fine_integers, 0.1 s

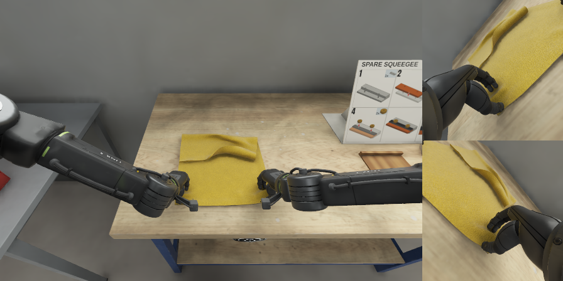R 426 -166 894, 2 0 -100, 98 19 2, 28, tips 12 16 104, 20 56 105, 5 56 105, -8 34 56, -18 33 50. L 420 86 894, 2 0 -100, -99 15 -2, 31, tips 12 -13 104, 20 -57 105, 5 -57 105, -8 -34 55, -18 -33 50. Base. Head 0 46. Camera 132 -1 1420, 70 0 -72, 0 -100 0
42595,-16565,89391,19903,24153,248,2780,1213,1588,10442,2003,5626,10532,519,5629,10504,-832,3383,5569,-1826,3300,4966,42020,8637,89412,-20321,23747,-246,3101,1180,-1320,10425,2024,-5684,10526,530,-5677,10502,-789,-3385,5507,-1772,-3297,5015,0,0,0,-13,7982

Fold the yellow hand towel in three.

42641,-16625,89056,19917,24142,243,932,1262,2086,10442,2003,5129,10531,519,5131,10504,-842,3402,5497,-1778,3238,4976,42054,8676,89086,-20319,23729,-254,2615,1278,-1387,10432,2024,-5193,10525,529,-5187,10501,-789,-3386,5489,-1741,-3300,4951,-4,0,0,-20,7981
